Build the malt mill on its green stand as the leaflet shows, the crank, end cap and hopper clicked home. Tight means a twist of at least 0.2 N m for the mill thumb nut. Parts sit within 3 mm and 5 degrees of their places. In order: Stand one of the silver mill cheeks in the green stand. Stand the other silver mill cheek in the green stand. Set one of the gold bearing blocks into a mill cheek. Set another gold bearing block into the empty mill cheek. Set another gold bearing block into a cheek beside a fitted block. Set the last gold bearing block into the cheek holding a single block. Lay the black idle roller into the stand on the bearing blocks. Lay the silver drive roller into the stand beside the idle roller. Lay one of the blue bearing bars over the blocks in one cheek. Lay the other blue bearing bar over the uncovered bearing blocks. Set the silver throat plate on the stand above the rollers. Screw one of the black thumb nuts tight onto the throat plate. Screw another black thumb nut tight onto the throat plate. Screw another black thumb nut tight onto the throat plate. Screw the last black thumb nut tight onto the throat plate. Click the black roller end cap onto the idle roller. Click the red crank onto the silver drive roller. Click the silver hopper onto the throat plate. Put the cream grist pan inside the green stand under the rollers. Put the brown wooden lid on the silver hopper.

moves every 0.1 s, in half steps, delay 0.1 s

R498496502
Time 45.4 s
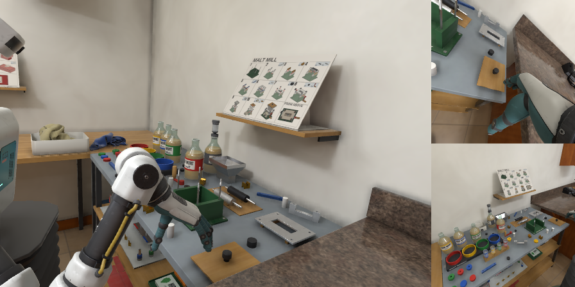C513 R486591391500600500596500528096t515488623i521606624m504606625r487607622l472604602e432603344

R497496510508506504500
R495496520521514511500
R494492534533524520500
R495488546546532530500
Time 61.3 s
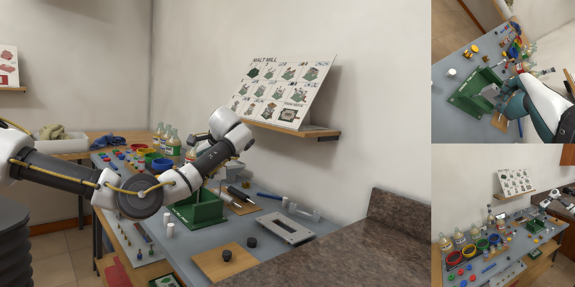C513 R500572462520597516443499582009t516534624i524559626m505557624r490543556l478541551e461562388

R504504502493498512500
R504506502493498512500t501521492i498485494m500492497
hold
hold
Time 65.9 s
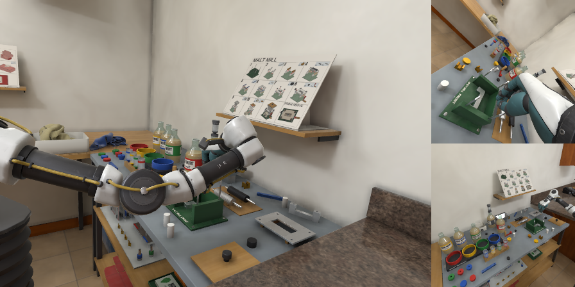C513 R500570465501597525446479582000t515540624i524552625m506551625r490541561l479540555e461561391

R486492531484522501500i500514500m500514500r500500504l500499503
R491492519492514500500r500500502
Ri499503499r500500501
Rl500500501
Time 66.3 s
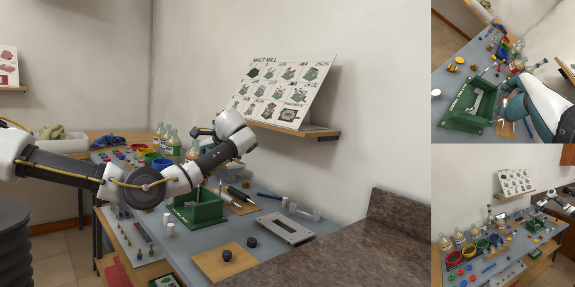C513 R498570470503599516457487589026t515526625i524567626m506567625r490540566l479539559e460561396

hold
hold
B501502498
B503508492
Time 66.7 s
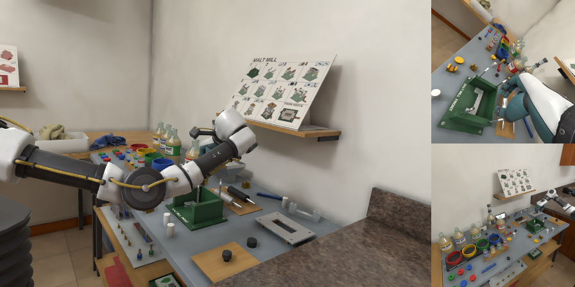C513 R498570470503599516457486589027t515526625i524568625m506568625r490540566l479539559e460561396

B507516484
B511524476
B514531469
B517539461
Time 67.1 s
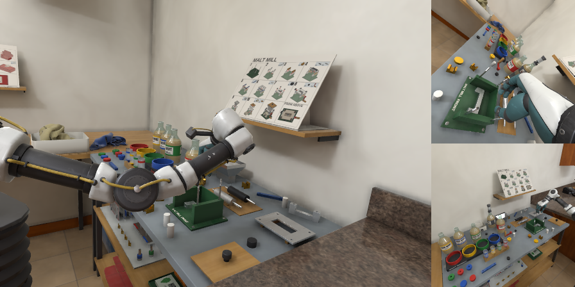C513 R497570467503599516462486592027t515526625i524568625m506568625r490540566l479539560e456561396

B520545455
B523549450
B526555444
B528559440
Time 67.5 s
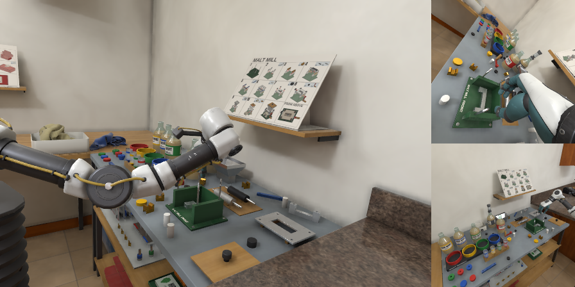C513 R493570461506599515475486596027t515526625i524568625m506568625r490540566l479539560e443561396

R496496502 B529561438
B530563435
B531563435
B531563435
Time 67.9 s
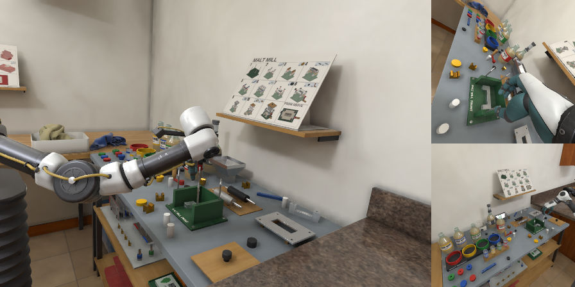C513 R484570454509599514496487599027t515526625i524568625m506568625r490540566l479539560e421561401

B530563435
B528560439
B527558441
B526554445
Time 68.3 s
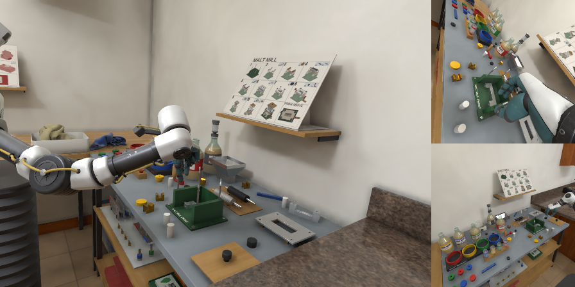C513 R478570450511599512513486598027t515526625i524568625m506568625r490540566l479539560e408561407

B523549450
B520544455
B517537463
B514530470
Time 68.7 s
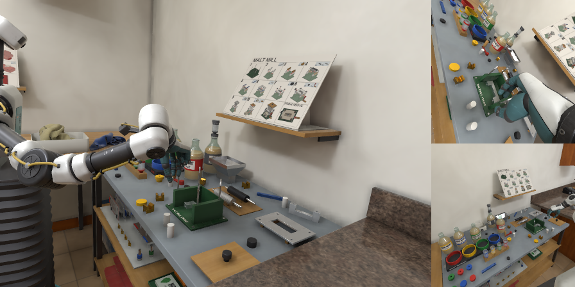C513 R471570447513599510528487595027t515526625i524568625m506568625r490540566l479539560e393561417

B510523477
B506515485
B503507493
hold
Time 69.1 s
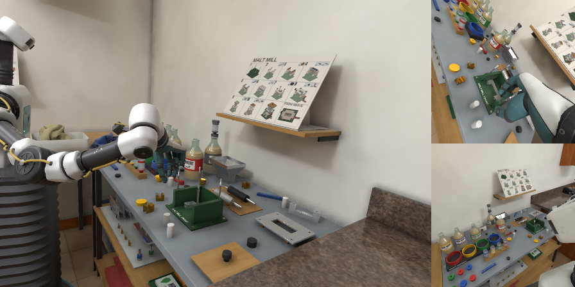C513 R468570446513599510533487594027t515526625i524568625m506568625r490540566l479539560e389561420

hold
hold
hold
R514506527498514504500
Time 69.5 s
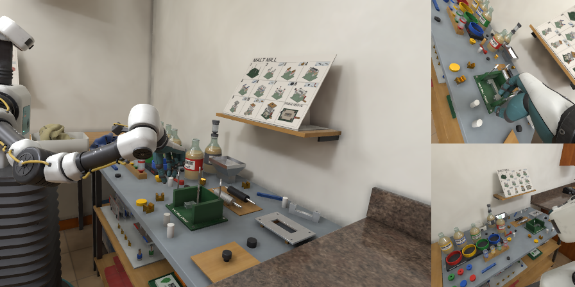C513 R468570445513599510533486594027t515526625i524568625m506568625r490540566l479539560e389561420

R531518550498530508500
R550530579499546510500
R561530595501556510500
R564526605504562506500
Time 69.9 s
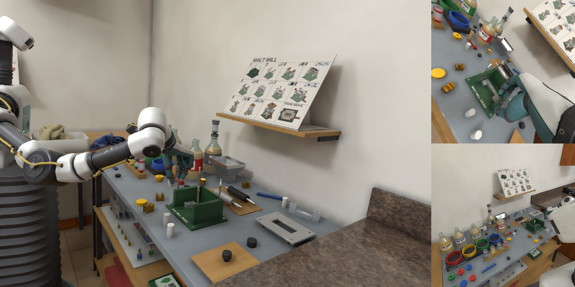C513 R477576458508599506557490581027t515526625i524568625m506568625r490540566l479539560e393564429

R560518603506560500500
R545518582506546496500
R531526558506532496500
R520544531
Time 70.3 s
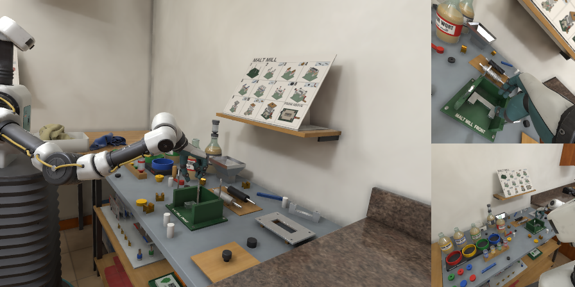C513 R487580474510599507579488560027t515526625i524568625m506568625r490540566l479539560e395567439

R511560515502506498500
R506566508
R504566506
R504558506
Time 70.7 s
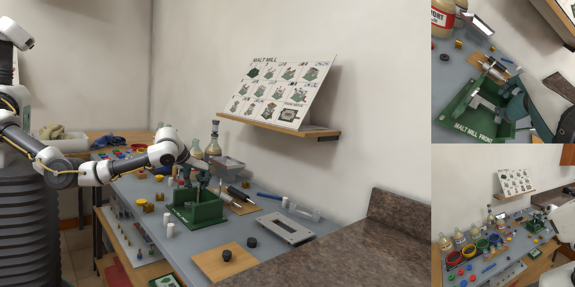C513 R490593477511599508582486556027t515526625i524568625m506568625r490540566l479539560e393573443

R502550506
R500530504
R498510502
hold
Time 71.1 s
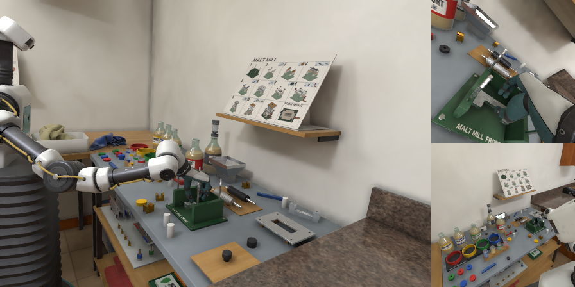C513 R491601478511599508582486556027t515526625i524568625m506568625r490540566l479539560e392575443

hold
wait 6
R498510500
R500526500
R502538502
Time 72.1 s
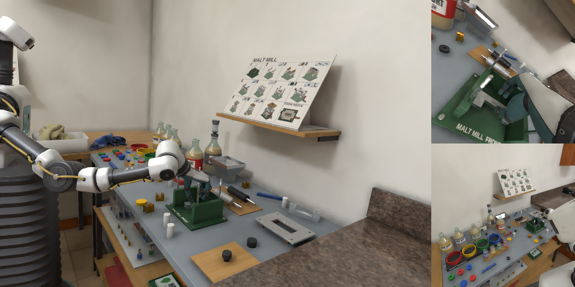C513 R491601478512599508582486556027t515526625i524568625m506568625r490540566l479539560e392575443

R502534502
R500526502
R498518502
R498510502500502502500
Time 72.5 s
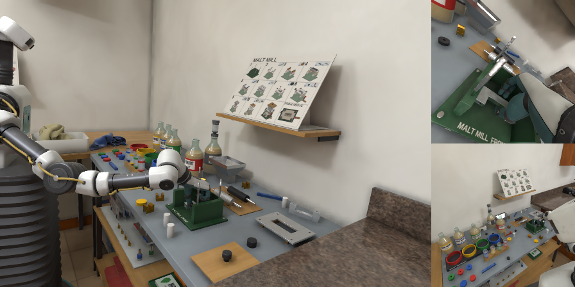C513 R492609478511599508582486556027t515526625i524568625m506568625r490540566l479539560e392577444

R496504502498502504500
R496500502496500506500
R496500500494500506500
R496500500494500506500
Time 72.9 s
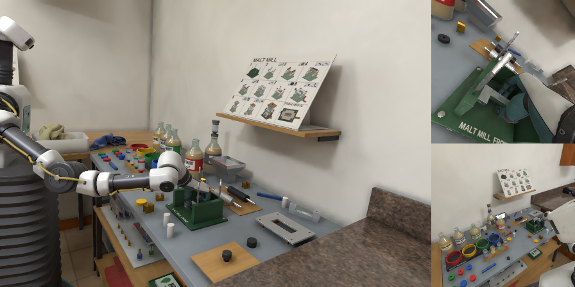C513 R492610478508599506582490556026t515527624i524568625m506568625r490540566l479539560e393575446

R496498500494500506500
R496498500494500506500t500498500
R496498500494500506500t500497500
R496498500496500506500t500497500
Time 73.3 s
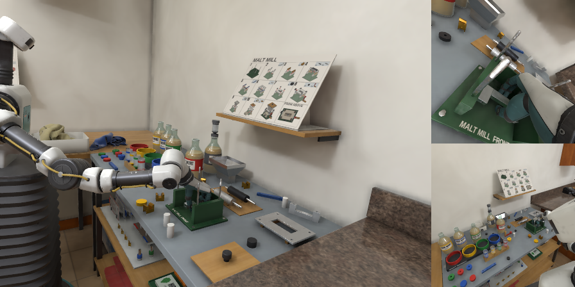C513 R491611478504600503583495556026t515527624i524568625m506568625r490540566l479539560e394574447

R496496500496500506500t500503500i500495500m500495500
R496496500
Ri500495500m500495500
Rt500504500i500495500m500495500
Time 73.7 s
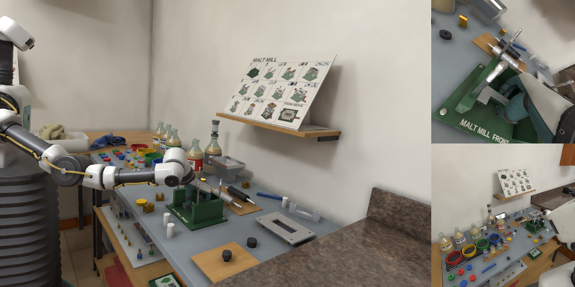C513 R491611477500600501583500556020t515529624i524564625m506564625r490540566l479539560e395572448

Ri500495500m500495500
Rt500503500i500494500m500495500
Rt500504499i500497499m500498499
Rt501515495i499493497m500494496r500500498l500501498
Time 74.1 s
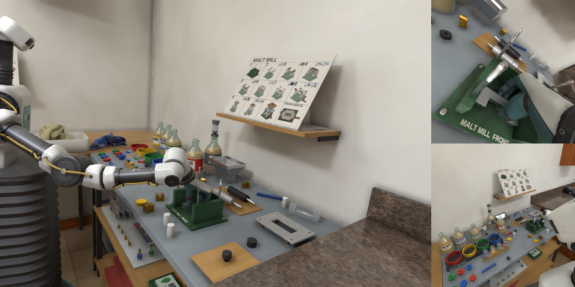C513 R491611477500600501583500556015t515530625i524560626m506560626r490540566l479539560e395572448

Rt503526490i498489495m499490494r500500497l501500497
Rt503528489i497488495m499488494l501501497
R496492502i497486495m499487494r500500497l501501497
R492484502r500500497
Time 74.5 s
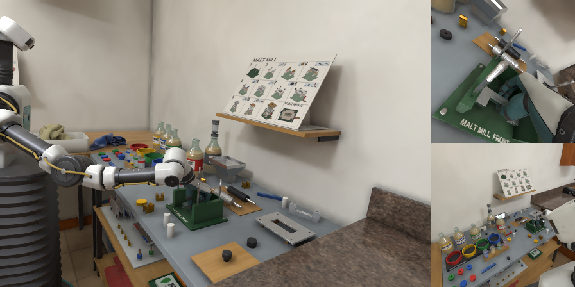C513 R491611477500600500583500556012t515533624i523560625m506560625r490540563l479540556e395572448

R484476499r500500497l500500498
R475472489r500500497l500500498
R467468480
R461464474r500501497l500501498
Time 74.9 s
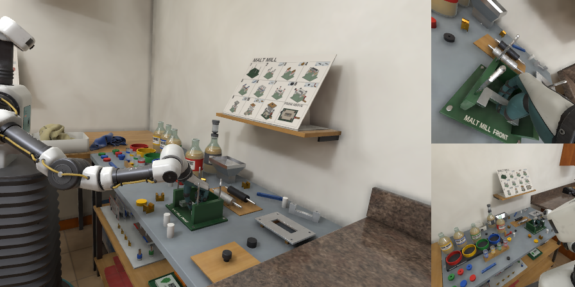C513 R487607475500600500583499556012t515532624i523560625m506560625r491540559l479540554e393575444

R454460472
R448458469
R448458469m499488495r499501499l500501499
R454462472
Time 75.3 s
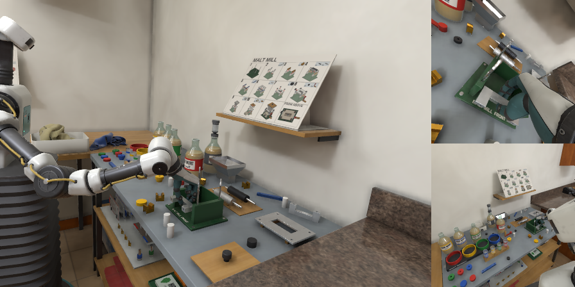C513 R478600469501600500583499556012t515533624i523560625m506560625r490541557l479541552e388578435

R467470480
R481484491r500501499l500500499
hold
hold
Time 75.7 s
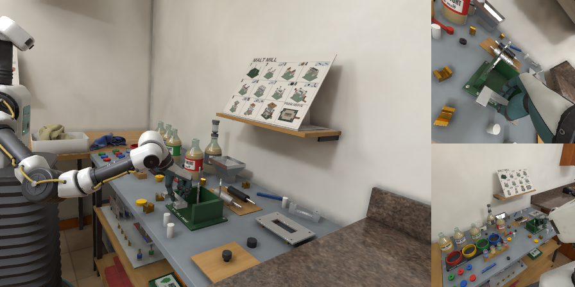C513 R474596466501600500583499556012t515533624i523560625m506560625r490542557l478542551e386578431

R498494502
hold
hold
R478478493500498500500
R455462490500496500500
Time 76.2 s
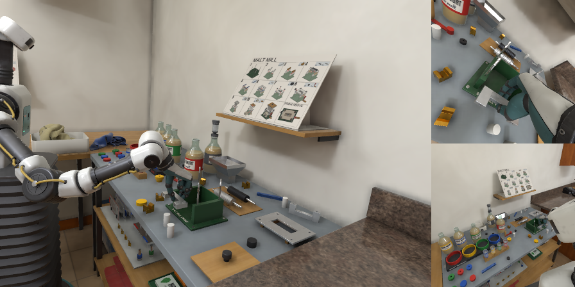C513 R474596467500600501583500556012t515533624i523560625m506560625r490542556l478542551e386578430

R427460514500486502500
R406472547500478504500
R398488576500470506500
R401500590500468506500
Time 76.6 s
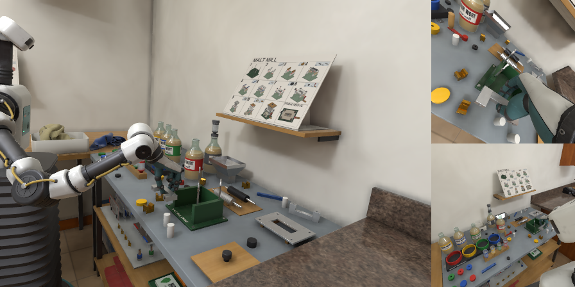C513 R462591469499600501578500563012t515533624i523560625m506560625r490542556l478542551e382579425

R405512595500468506500
R407518599500468504500
R411520601502468502500
R417522603504468500500
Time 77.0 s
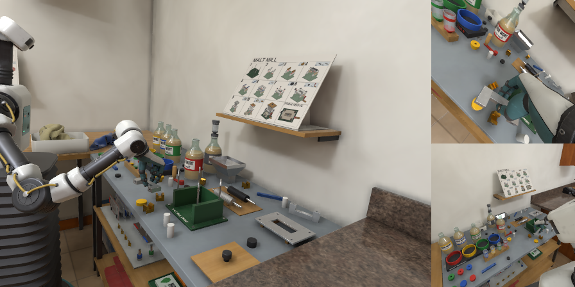C513 R443593487497600500563502578012t515533624i523560625m506560625r490542556l478542551e379588431

R432528606506470498500
R448534607506474498500
R475538592504482496500
R498540572502490496500
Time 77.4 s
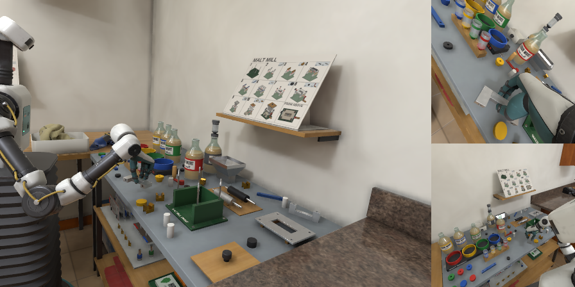C513 R429600510498600503545499589012t515533624i523560625m506560625r490542556l478542551e373600451

R508538544502496496500
R507528520
R502516504500500498500
hold
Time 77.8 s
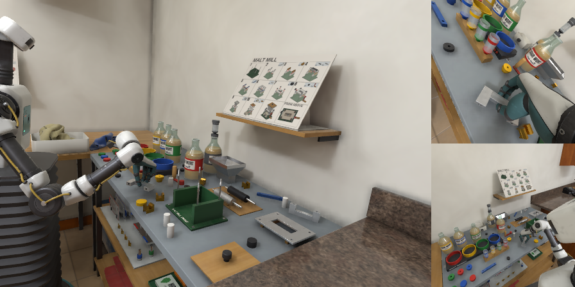C513 R431607517500600503542497591012t515533624i523560625m506560625r490542556l478542551e370603457

hold
hold
R498496502
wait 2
R498498502
R498502502
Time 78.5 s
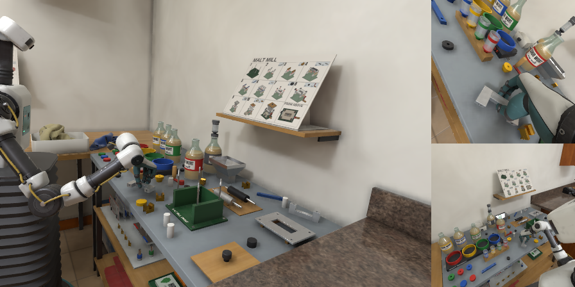C513 R431608518500600503542497591012t515533624i523560625m506560625r490542556l478542551e370603457

R498508502
R498510502498500498500
R498510502
R498508502
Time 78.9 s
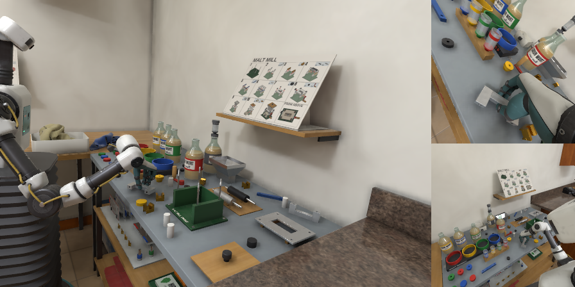C513 R431610518500600502542498591012t515533624i523560625m506560625r490542556l478542551e369603457

R498508500
R498506500
R496506500
R496506500
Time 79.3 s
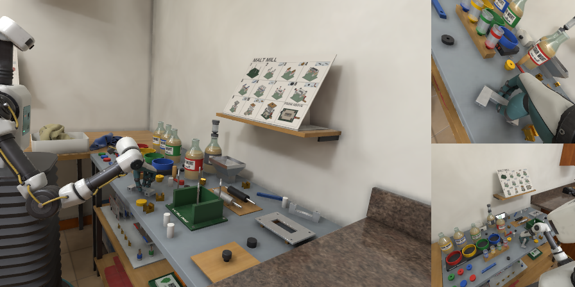C513 R431612518501600502542498591012t515533624i523560625m506560625r490542556l478542551e368604457

R498506502
R498496500
hold
hold
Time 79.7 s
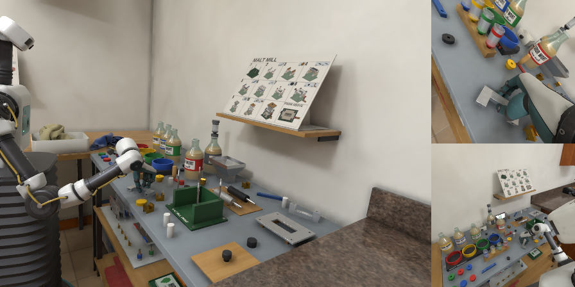C513 R431613518501600502542498591012t515533624i523560625m506560625r490542556l478542551e368604457

R498496502
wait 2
Rt502523491i498488495m500489495r500501500
Rt501510497i499495498m500495498
Rt500499500i500501500m500501500r500499500
R498494500t500497500i500503500m499503500r500499500
R496478500t500495500i500505500m500505500
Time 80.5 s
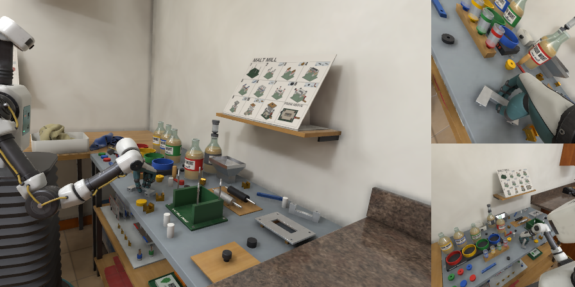C513 R431613518501600502542498591015t515531624i523561625m506561625r490542556l478542551e368604457

R496460500t500493500i500508500m500508500r500500503l500499503
R498452500t500495500i500506500m500506500r500499504
R498458500r500497505l501498506
R498474500r500499506l500499504
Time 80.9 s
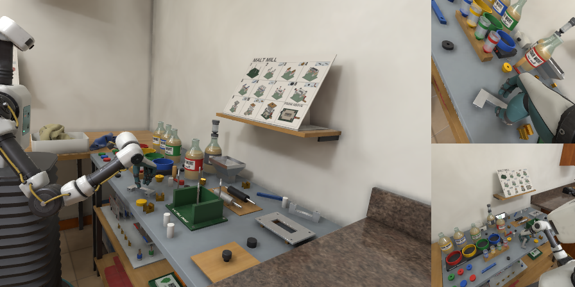C513 R431605517501600502542498591029t514525624i523569625m506569625r490540560l478540554e371602457

Rl500500503
Rr500501503l500500502
R496496502r500500502
hold
Rt500499501i500502501m500499500
Rt500492502i499511502m500492496
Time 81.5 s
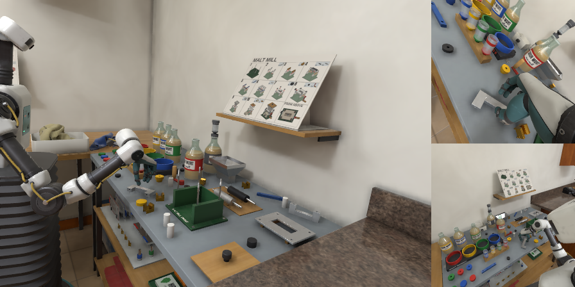C513 R431604517501600502542498591030t514524624i523569625m506569625r490540566l478540558e372602458

Rt500479502i496524502m499478478l500500501
Rt501470500i494530499m499478462
Rt501471497i495525496m500486459l501500501
Ri497514496m501495472
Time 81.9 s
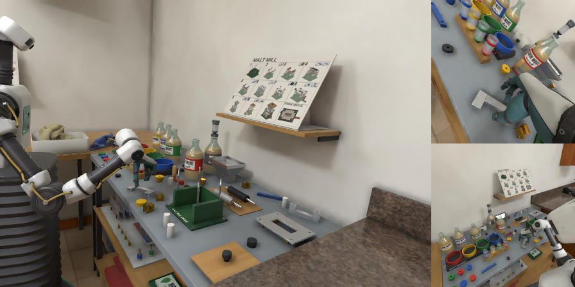C513 R431604518501600502542498591050t514505626i520592628m505548604r490540566l478540559e372602458

Ri497506498m501498489
Rm501499495
Rm500500497
R496490498500494498500t500512502i500488502
